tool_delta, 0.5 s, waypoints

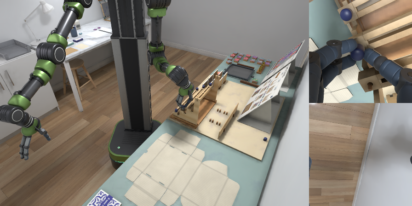R -596 777 668, -5 98 -18, -32 -19 -93, 126, tips 0 -75 146, 12 74 147, -12 74 147. L 157 778 967, -5 100 -2, 91 6 41, 7, tips 0 12 145, 12 -13 146, -12 -12 146. Base. Camera 914, -2 61 79, 100 3 0

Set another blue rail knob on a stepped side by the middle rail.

R500501500 L498499504500499499493t500491496i500509496m500507497 B500500500
